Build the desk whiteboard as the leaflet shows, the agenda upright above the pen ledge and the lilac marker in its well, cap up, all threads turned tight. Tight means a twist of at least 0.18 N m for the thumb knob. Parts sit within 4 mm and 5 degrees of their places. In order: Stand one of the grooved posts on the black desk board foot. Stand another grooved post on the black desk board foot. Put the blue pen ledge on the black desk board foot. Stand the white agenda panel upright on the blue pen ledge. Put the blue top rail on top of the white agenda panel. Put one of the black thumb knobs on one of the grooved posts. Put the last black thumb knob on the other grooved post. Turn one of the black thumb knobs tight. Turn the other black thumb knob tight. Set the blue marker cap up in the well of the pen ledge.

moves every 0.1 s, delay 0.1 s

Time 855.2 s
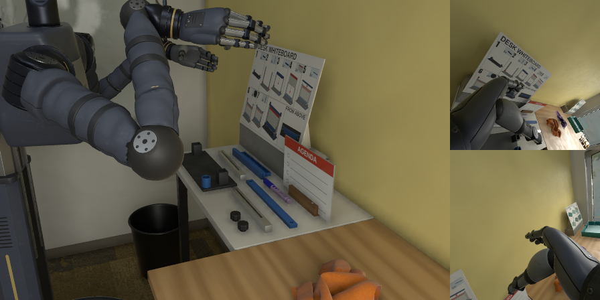C521 R509527483574548548566465433096t515488623i521606624m504606625r487607622l472604602e471566418 L476557602533515407406493466096t515512623i521394624m504394625r487393622l472396602e374600635

hold
B500500506
B500500520
R500500501 L499500501 B500500538
B500500552
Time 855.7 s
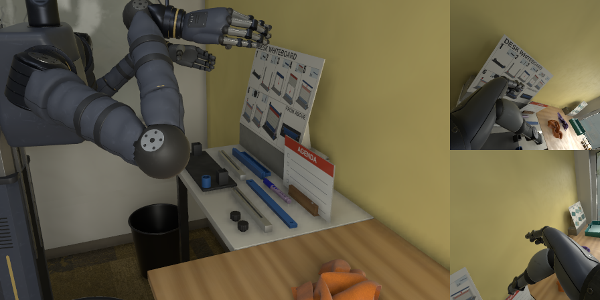C521 R511527488572548551568465436096t515488623i521606624m504606625r487607622l472604602e473566421 L472557605537516408408493462096t515512623i521394624m504394625r487393622l472396602e371600635

B500500559
R499500502 L499500501 B500500559
B500500552
B500500539
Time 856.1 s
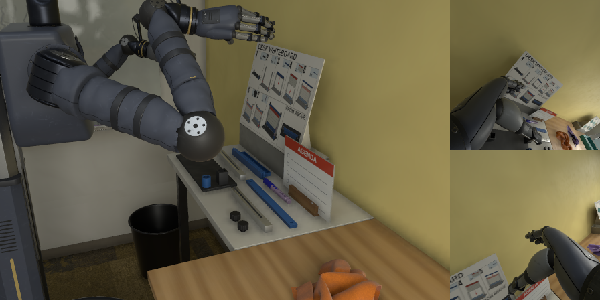C521 R513527515561548563579465450096t515488623i521606624m504606625r487607622l472604602e491566443 L453557622554515417417493445096t515512623i521394624m504394625r487393622l472396602e346600631

R501499498 B500500520
L501500498
R501500497 L502500498
hold
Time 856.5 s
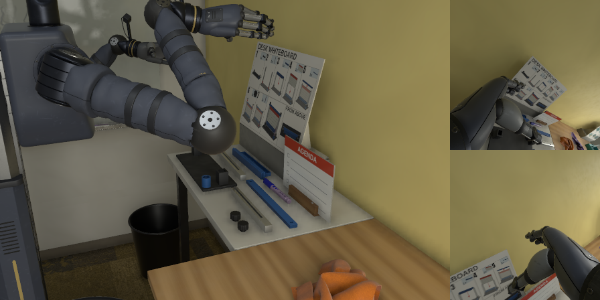C521 R513527520559548566581465453096t515488623i521606624m504606625r487607622l472604602e493566447 L449557625557515419419493442096t515512623i521394624m504394625r487393622l472396602e342600630

hold
R499500501
hold
hold
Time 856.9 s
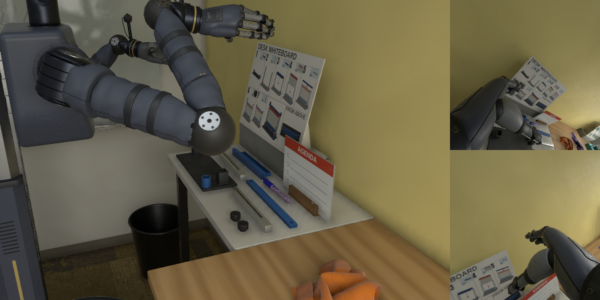C521 R513527519559548565581465453096t515488623i521606624m504606625r487607622l472604602e493566447 L449557625556515419419493442096t515512623i521394624m504394625r487393622l472396602e342600630

R501502499t500501500i500499500m500499500r500499500 L500501500501500500500t500499500i500501500m500501500r500501500
R505510498496500500500t500509501i500491501m500491500r500491500l500493504 L500505500504500501500t500491501i500509501m500509500r500509500l500507504
R509520497492500500500t500512501i500487501m500488500r500488500l500491505 L501509501508500501500t500488501i500513501m500512500r500512500l500509505
R514532495488499500500t500515501i500487501m500488500r500488500l501491504 L501515502513500502500t500485501i500513501m500512500r500512500l501509504
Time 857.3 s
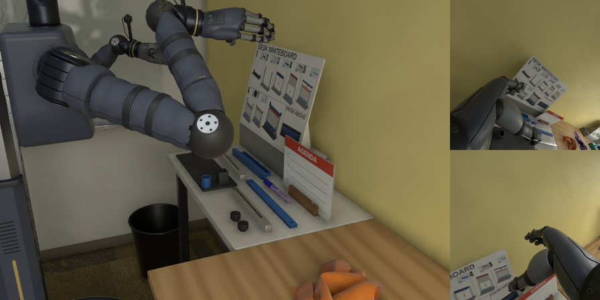C521 R515530519559550563581463454091t515494624i521599625m504601625r488601622l472600604e492567445 L449559625556519420419495442091t515506624i521401625m504400625r487399622l472400604e342600630

R517543493485499500500t500513500i500488500m500488500r500488500l501490504 L502520503517500503500t500487500i500512500m500512500r500512500l501510504
R514548491484498500500t500512500i500489500m500488500r500488500l500492502e478509464 L502522502519500502500t500488500i500511500m500512500r500512500l500508502
R510549490484496500500t500513500i500490500m500488500r500488500l500487501e475504463 L501522502519500502500t500487500i500510500m500512500r500512500l500513501
R507549489485495500500t500512500i500489500m500488500r500488500l500488500e474502465 L501522502519500503500t500488500i500511500m500512500r500512500l500512500
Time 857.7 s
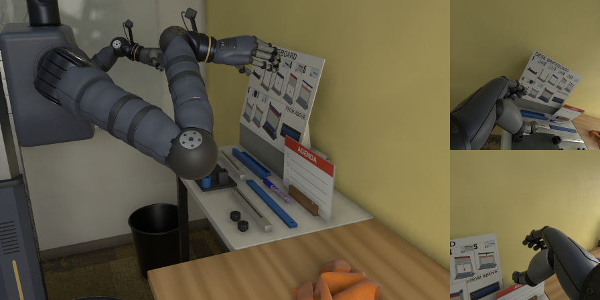C521 R521550515557564552582454466059t515510624i521583626m504585625r488585622l473587609e485572432 L450569626555541427419507442058t515490624i521417626m504415625r488415622l473413609e341599630

R505550489485495500500t500510500i500488500m500488500r500488500l500489500e475500468 L502522502519499503500t500499500i500501500m500501500r500506500l500506500
R504550488486495501500t500508500i500494500m500493500r500495500l500495500e476497471 L502523502519499503500t501490498i500507499m500503499r500506500l500505500
R502550487486494501500t500502500i500495500m500495500r500495500l500495500e477493475 L502522502519500503500t500498500i500504500m500505500r500504500
R500550487486494501500t500503500m500496500l500496500e479492476 L502522502519500502500t500497500m500505500
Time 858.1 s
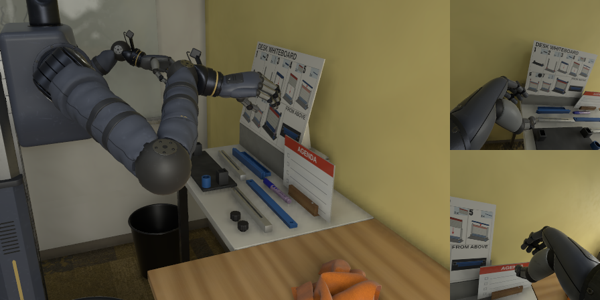C521 R523572510553574541584449484034t515523625i521572626m504572625r488573622l472575609e474573418 L451580628553563443418520446040t516479624i521425625m504422625r488425622l473423609e338597630

R499549487487493501500t500506499i500494499m500497499r500497500 L501523502519500502500t499502500m500501500
R498549486487492501500t500502500i500499500m500499500 L501523501519500503500t500489498i500507499m500502499
R497549486487492502500 L502523502519500503500t500499500i500501500m500502500
R495549486488492502500 L502523502519500503500t501494499i500503499
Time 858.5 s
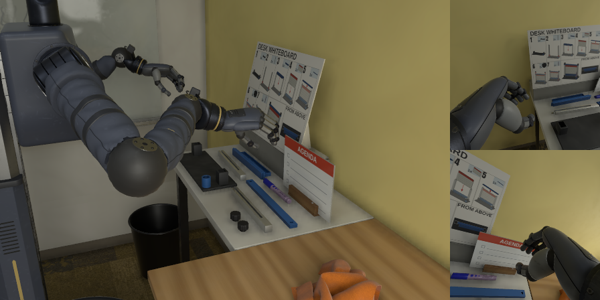C521 R522595503548582530586448504027t515526624i521568625m504569625r488570622l472571609e465569408 L451590630550578464417532453031t515474623i521431625m504427625r488427622l473425609e336597629

R493549485489492502500 L502524501519499503500t500505501i500497500
R492549485488491502500 L502524501518499502500
R493547485489491503500 L502523501518500502500
R495538488491493502500 L502524501519500503500
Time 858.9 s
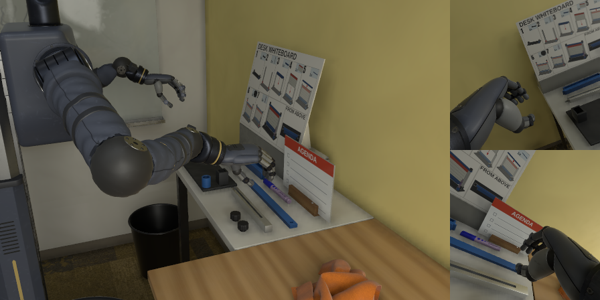C521 R519617497542588521585454525029t515525624i521569626m504569625r488570622l472571609e460567404 L452601631547587488416540463034t515478624i521428625m504428625r488427622l473425609e334598627

R496527492493495501500 L502524501518500503500
R497514496 L501519501515500502500
L501514501511500501500
L500507500
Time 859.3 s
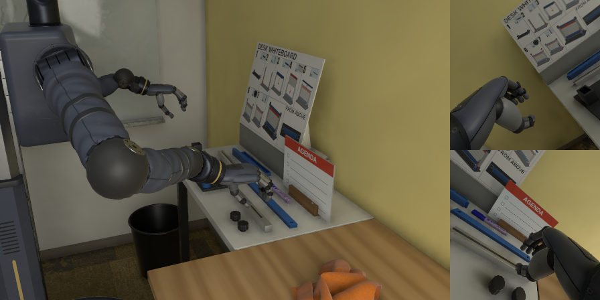C521 R517627493540590516584457534029t515525624i521569626m504569625r488570622l472571609e458567403 L453610633544589510415545474035t515478624i521428625m504428625r488427622l473425609e334602623

L500502500
L500500500501500500500
hold
R500500500
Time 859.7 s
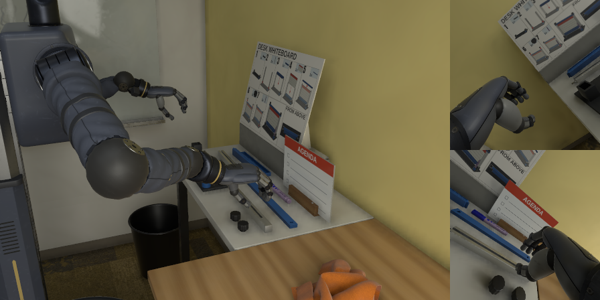C521 R517627493540590516584457534029t515525624i521569626m504569625r488570622l472571609e458567403 L453612633544589513414546476035t515478624i521428625m504428625r488427622l473425609e334603621

R501502500499500502500
R503510501497500507500
R505517502495500513500
R505520502495500514500
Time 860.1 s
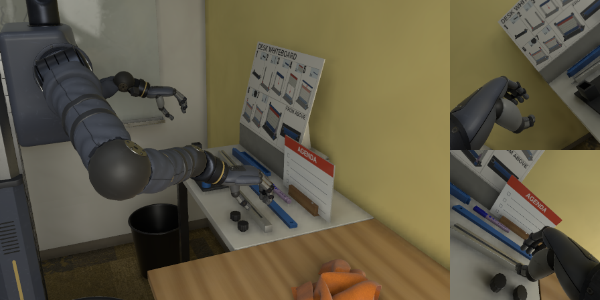C521 R518630493533594513587465535029t515525624i521569626m504569625r488570622l472571609e459568404 L453612633544589513414546476035t515478624i521428625m504428625r488427622l473425609e334603621

R505520502496500511500e510507509
R504517502497500507500
R502512501 L500499500
R500507500
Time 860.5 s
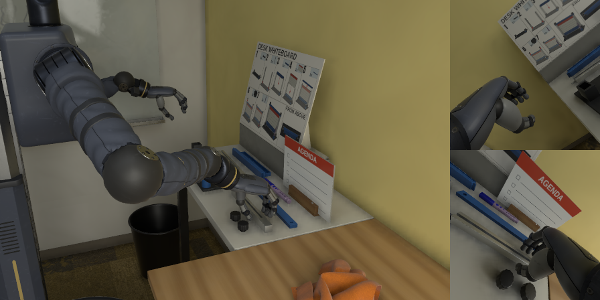C521 R520638494519598508591480536029t515525624i521569626m504569625r488570622l472571609e463571408 L453612633544589513414546476035t515478624i521428625m504428625r488427622l473425609e334604621

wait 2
Rt500498500
Rt500502500i500495500m500496500r500495500l500496500
Rt500503500i500494500m500495500l500495500
Ri500494500m500495500r500495500l500495500
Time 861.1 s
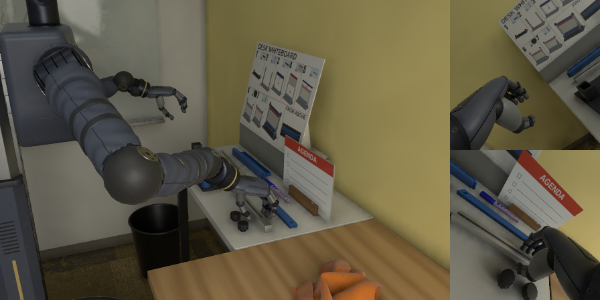C521 R519638494519598508591480536027t515526624i521568626m504568625r488568622l472570609e463572408 L453612633544589513414546476035t515478624i521428625m504428625r488427622l473425609e334604621

Rt500503501i500494500m500495500r500495500l500495500
Rt500503501i500499500m500495500r500495500l500495500
Rt500504500m500495500r500494500l500495500
Rt500502499i500496499m500499499r500499500l500493500
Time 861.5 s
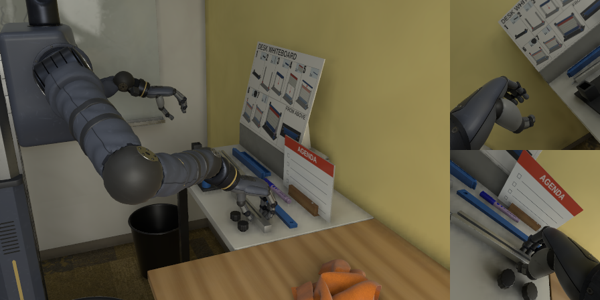C521 R519638494519598508591480536018t515529625i521562626m504562626r488562622l472563609e463572408 L453612633544589513414546476035t515478624i521428625m504428625r488427622l473425609e334604621

Rt501513496i500491497m500497498r500497499
Rt502523492i499486496m500495497r500495498
Rt503530488i499484494m500493497
R501502500t503529489r501495498
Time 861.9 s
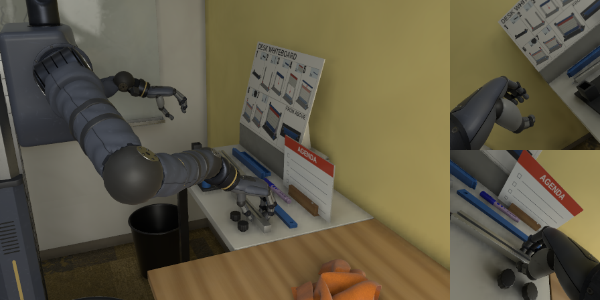C521 R519639494519598507591480537015t515530624i521560626m504561625r487561622l472557609e463572408 L453612633544589513414546476035t515478624i521428625m504428625r488427622l473425609e334604621

R501497500m501493497
R500491500
R500481500
R500476500r500496499
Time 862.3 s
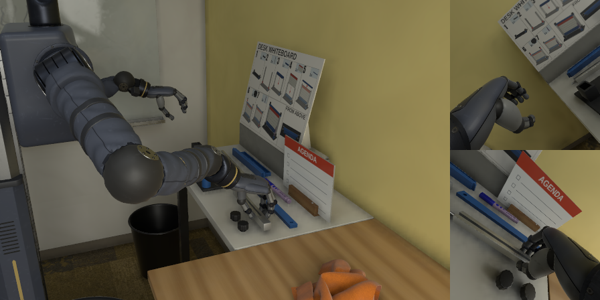C521 R520636494519598507591480537015t515530624i521560626m504560625r488560621l472556609e463571408 L453612633544589513414546476035t515478624i521428625m504428625r488427622l473425609e334604621

R500482500
hold
hold
hold
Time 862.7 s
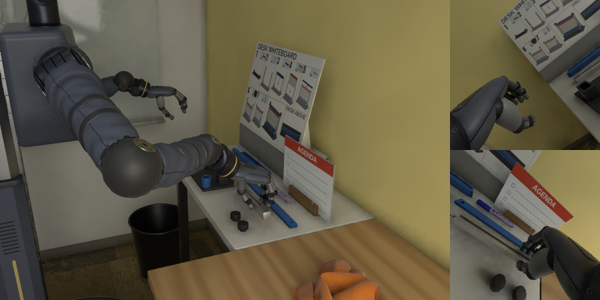C521 R520630494519598507591480536015t515530624i521560626m505560625r487559622l472556609e463568407 L453612633544589513414546476035t515478624i521428625m504428625r488427622l473425609e334604621

R499496501501496500500 L499499497500503501500l500501500
R498492501501492500500 L499497493500508502500
R498488501500487501500 L499494489501512502500
R498486502500484502500 L499493485501515503500
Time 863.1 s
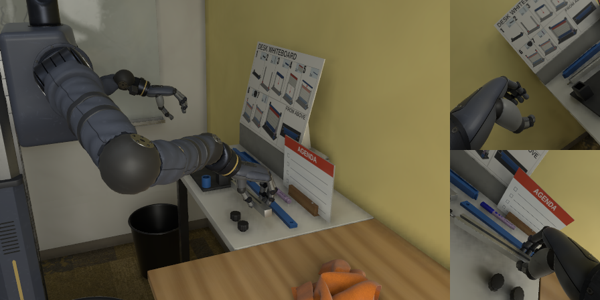C521 R519628495517598510586480547015t516530624i521560626m505560624r487559622l472556609e462564405 L453610630543590509411544485036t515479624i521428625m504428625r488427622l472426609e333598627

R498486502500482501500 L499493483501517504500
R497485503500481501500 L499492482502518504500
R496484507501482501500 L501491478502518503500
R495484510501482501500 L503490474501517503500
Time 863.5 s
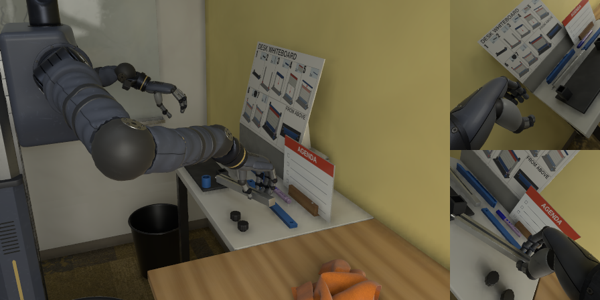C521 R518621497513598514570481569015t516530624i521560626m505560624r487559622l472556609e461558403 L453607621539592501408539511036t515479624i521428625m504428625r488427622l472426609e334582639

R493485514500482502500t501528489i499484494m500495499 L505488471501517504500
R491485517500482502500 L507487468501517504500
R490485520500481502500 L508487464501517503500e531504510
R490485522500481501500 L509486460501518503500e538521504
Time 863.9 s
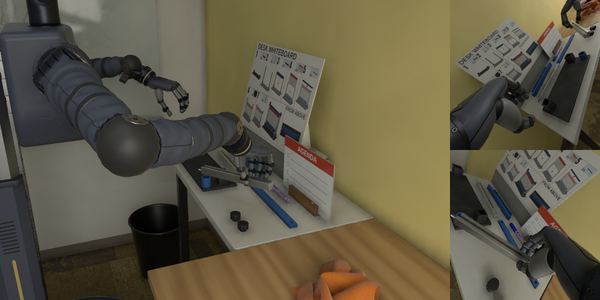C521 R514616503507599516552483584015t515530624i521560626m504560625r487559622l472556609e463558404 L455602609533594495411533532036t515479624i521428625m504428625r488427622l472426609e341575646

R489484525501482501500 L510484457501518503500
R488484526500482502500 L512483455501517503500
R488485527500482502500 L513483454501516504500
R487485529500482502500 L513484454501516504500
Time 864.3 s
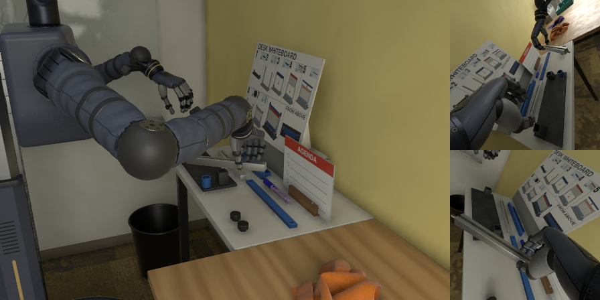C521 R509609514501599517527484595015t515530624i521560626m504560625r487559622l472556609e469562410 L459596589526596489421528555036t515479624i521428625m504428625r488427622l472426609e362585646

R487484530500482501500e522509525 L512484454501516503500
R486484531500482501500e523507528 L512483454501516503500
R486484531500482502500 L512483455501516503500
R486485531500482502500 L512483454501516503500
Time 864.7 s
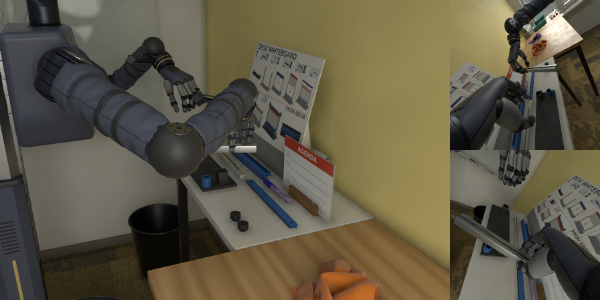C521 R503602527494599516500484599015t515530624i521560626m504560625r487559622l472556609e479566421 L465589569518597486436523573036t515479624i521428625m504428625r488427622l472426609e390590641

R486484531500482502500 L512484454501516503500
R486484532500482502500 L511484456501515503500
R486484532501482501500 L509487464500512502500
R486485531500483501500 L507490474500509501500
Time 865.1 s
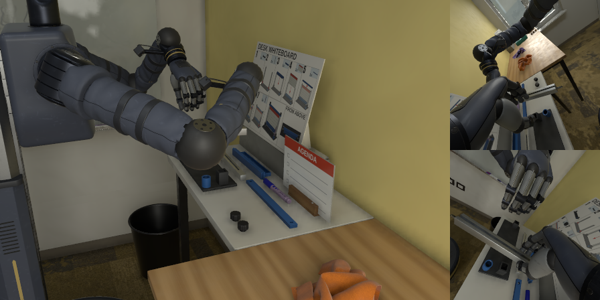C521 R496595541488598513473484595015t515530624i521560626m504560625r487560622l472556609e488569437 L470582549509598485454518587036t515479624i521428625m504428625r488427622l472426609e415586631

R488487525500486501500 L503494487500505501500
R491491518500490501500
R496495509500495501500
hold
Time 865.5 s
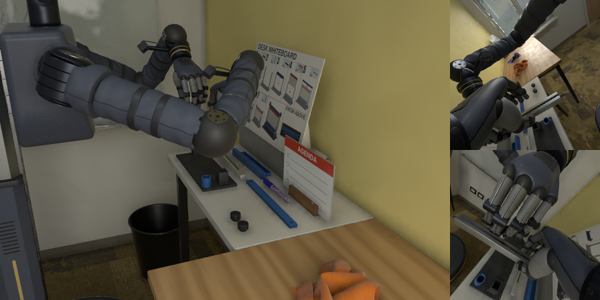C521 R492591551484598510455484588015t515530624i521560626m504560625r487560622l472556609e494570453 L471580544507599484459517590036t515479624i521428625m504428625r488427622l472426609e423584626

hold
hold
R499500500500500500500
L500506499
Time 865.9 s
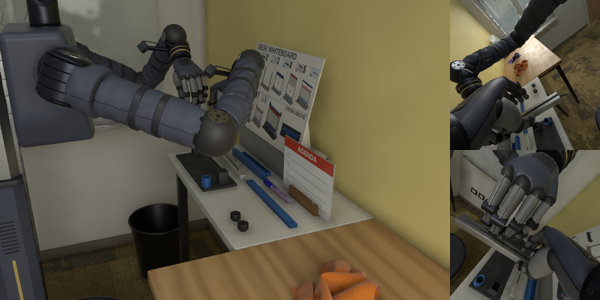C521 R492591551484598511455483588015t515530624i521560626m504560625r487560622l472556609e494570453 L471580544507598484459517590036t515479624i521428625m504428625r488427622l472426609e423584626

L502516498
R500499500 L503521497
L503520496499500500500
L502518497
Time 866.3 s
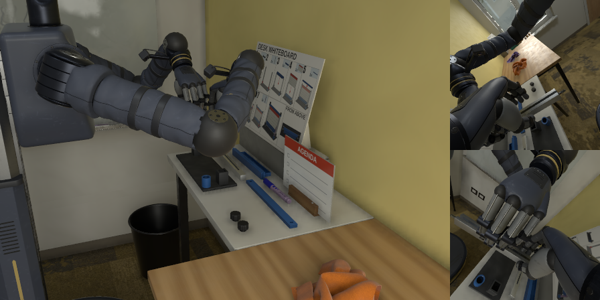C521 R492591551484598510455483588015t515530624i521560626m504560625r487560622l472556609e494570453 L472587543507598484459518590036t515479624i521428625m504428625r488427622l472426609e421587625

L501515498
L500510499
L500504499
hold
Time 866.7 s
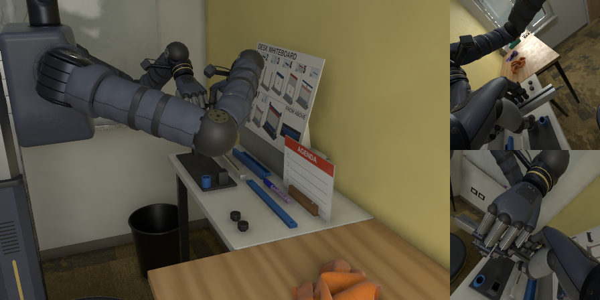C521 R492591551484598510455483588015t515530624i521560626m504560625r487560622l472556609e494570453 L472592542507598483459518590036t515479624i521428625m504428625r488427622l472426609e419591624

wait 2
Lt500495500i500504500m500505500r500505500l500505500
hold
Li500504500m500505500r500505500l500505500
Lt500496500i500504500m500505500r500505500l500505500
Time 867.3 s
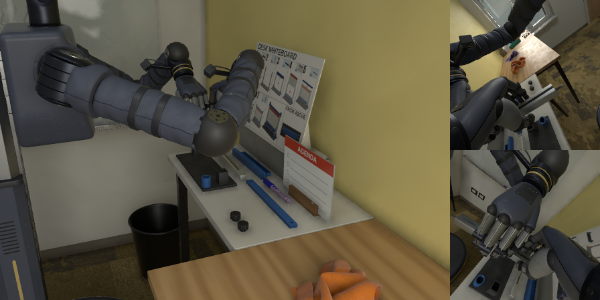C521 R492591551484598510455483588015t515530624i521560626m504560625r487560622l472556609e494570453 L472592542507598483459518590029t515475624i521431625m504432625r488431622l472429609e419591624

Li500504500m500505500r500505500l500505500
Lt500496500i500504500m500505500r500505500l500505500
Lt500496500i500504500m500505500r500505500l500505500
Rt500527489i499483493r501496499l501500500 Lt500501500i500504500m500502500r500505500l500505500
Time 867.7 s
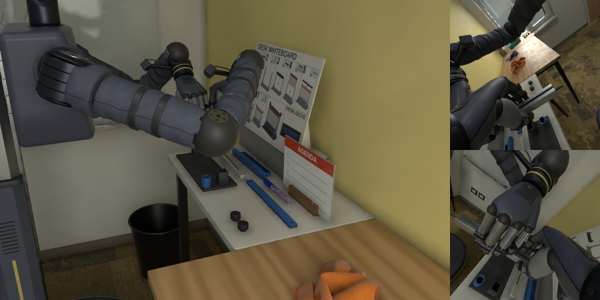C521 R492591551484598510455483588015t515530624i521560626m504560625r487560622l472556609e494570453 L472592542507598483459518590020t515471624i521436625m504437625r488437622l472435609e419591624

Li500504500m500499500r500500499l500505500
Li500505500r500499499l500505500
Li500505500m500499500l501500500
Lt501490498i500503499m500503499r500501500l501501500
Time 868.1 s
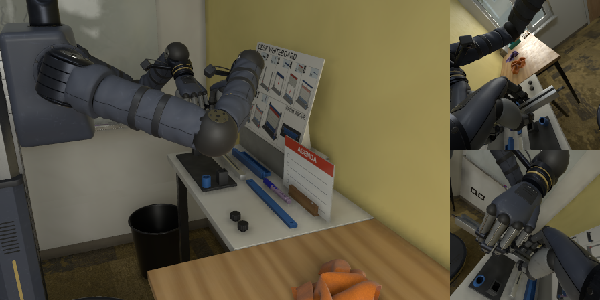C521 R492591551484598511455483588015t515531624i522560626m504560625r488559622l473556609e494570453 L472592542507598483459518590020t515473625i521440626m504438626r487438621l472441609e419591624

Lt501488498m500504499
Lt501488497i500504498m500504499l500501500
Lt500489497i499507498m500504499l500502499
Lt500488497i499508498r500502499
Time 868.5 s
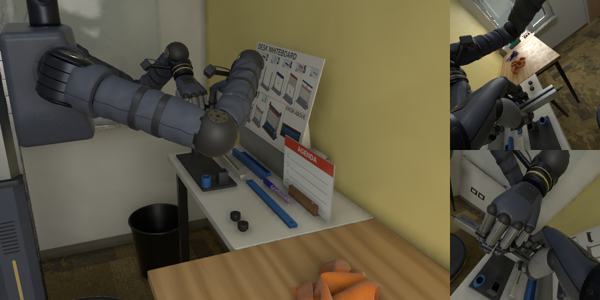C521 R492591551484598511455483588015t515531624i522560626m504560625r488559622l473556609e494570453 L472592542507598483460518590016t515471624i521440626m504439625r487438622l472441609e419591624

Lt500487496i499509497m500505498
Lt501485496e500495504
Le500482514
Lt501483495i500510496m501505498e500471521
Le500468521
